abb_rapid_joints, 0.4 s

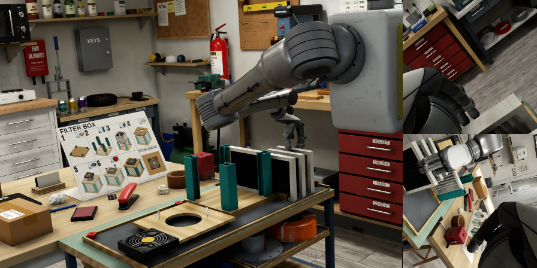R joints 19 68 6 94 104 -77 -87, 624 -521 342, 57 1 -82, 5 100 5, 25, tips 14 22 134, 16 80 135, 7 47 80, -11 43 71. L joints 66 9 -75 90 65 -53 0, 512 -246 160, 0 0 -100, 1 100 0, 29, tips 15 -28 134, 26 -73 136, 7 -73 136, -11 -44 71. Torso joints 801. Base. Camera -586 1201 617, 72 -66 -21, -69 -73 -7
T_ROB_R: MoveAbsJ [19.4,68.4,6.4,94.2,103.7,-76.6,-86.7], vmax, fine, tool0;
T_ROB_R: g_MoveTo 25.0;
T_ROB_R: Set_thumb [13.9,22.2,134.5];
T_ROB_R: Set_index [16.2,79.7,135.0];
T_ROB_R: Set_middle [6.7,47.0,79.8];
T_ROB_R: Set_ring [-10.7,43.2,70.9];
T_ROB_L: MoveAbsJ [66.3,8.9,-74.7,89.5,64.8,-52.7,-0.1], vmax, fine, tool0;
T_ROB_L: g_MoveTo 28.8;
T_ROB_L: Set_thumb [14.9,-28.0,134.0];
T_ROB_L: Set_index [25.8,-72.8,135.8];
T_ROB_L: Set_middle [6.7,-73.1,135.7];
T_ROB_L: Set_ring [-11.1,-43.8,70.9];
Set_torso [801.1];
Set_base [0.0,0.0,0.0];

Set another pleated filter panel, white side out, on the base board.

T_ROB_R: g_MoveTo 25.1;
T_ROB_R: Set_index [16.2,79.3,135.0];
T_ROB_R: Set_middle [6.6,47.1,80.0];
T_ROB_R: Set_ring [-10.9,43.5,70.2];
T_ROB_L: MoveAbsJ [66.2,8.8,-74.7,89.3,64.8,-52.6,-0.2], vmax, fine, tool0;
T_ROB_L: g_MoveTo 19.2;
T_ROB_L: Set_thumb [15.9,-32.0,134.0];
T_ROB_L: Set_index [25.8,-67.0,135.1];
T_ROB_L: Set_middle [6.7,-67.2,135.1];
T_ROB_L: Set_ring [-11.1,-44.2,70.4];
Set_base [0.0,0.1,0.0];
